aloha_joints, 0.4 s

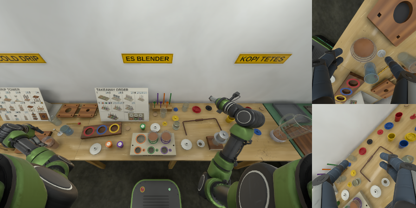R joints 29 3 139 43 -86 109, 526 -365 363, 63 -25 -73, -60 -76 -25, 73, tips 0 -45 145, 12 45 147, -12 45 147. L joints 62 32 68 19 -65 150, 407 770 138, 0 0 -100, 82 58 0, 100, tips 0 59 146, 12 -58 147, -12 -58 147. Torso joints 676. Base. Head 0 52. Camera 108 1 896, 62 0 -78, 0 -100 0
[1.087, 0.558, 1.187, 0.332, -1.128, 2.624, 0.79, 0.000, 0.059, 0.146, 0.012, -0.058, 0.147, -0.012, -0.058, 0.147, 0.502, 0.044, 2.426, 0.748, -1.498, 1.903, 0.58, 0.000, -0.045, 0.145, 0.012, 0.045, 0.147, -0.012, 0.045, 0.147, 0.676, 0.000, 0.000, 0.000, -0.001, 0.901]

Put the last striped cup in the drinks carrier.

[1.088, 0.560, 1.061, 0.355, -1.010, 2.575, 0.70, 0.000, 0.053, 0.146, 0.012, -0.050, 0.147, -0.012, -0.051, 0.147, 0.502, 0.044, 2.426, 0.748, -1.498, 1.903, 0.44, 0.000, -0.036, 0.145, 0.012, 0.037, 0.147, -0.012, 0.036, 0.147, 0.676, 0.000, 0.000, 0.000, -0.001, 0.901]
